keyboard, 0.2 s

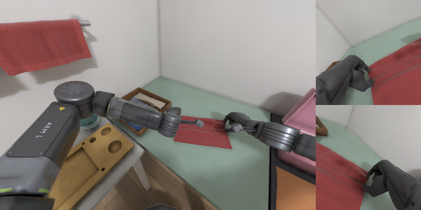R 331 449 332, -11 95 29, 15 -27 95, 13, tips 15 27 124, 15 67 125, 7 44 74, -10 40 66, -21 39 59. L 93 449 369, 18 96 23, -14 25 -96, 13, tips 15 -27 124, 15 -67 126, 6 -43 74, -10 -41 65, -22 -40 59. Base. Head 12 32. Camera 1262, -2 66 75, 100 4 0

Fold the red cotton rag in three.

R> r1 L> a1
